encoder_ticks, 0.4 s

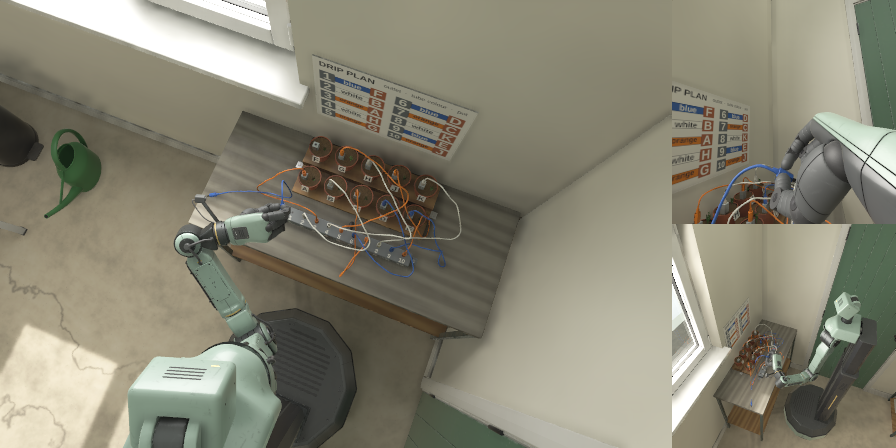R joints -53 6 118 -99 -105 93, 492 119 275, 75 -43 -50, -4 -78 62, 1, tips 23 42 129, 24 68 131, 8 55 76, -13 52 67. Torso joints 593. Base. Camera 212 -150 1519, 23 10 -97, 38 -93 0
1446,2111,3387,923,848,3108,1,23,42,129,24,68,131,8,55,76,-13,52,67,593,0,0,2048

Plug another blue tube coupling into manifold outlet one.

1439,2093,3296,1046,795,3420,0,24,51,125,26,59,125,8,54,75,-13,52,67,593,0,0,2048
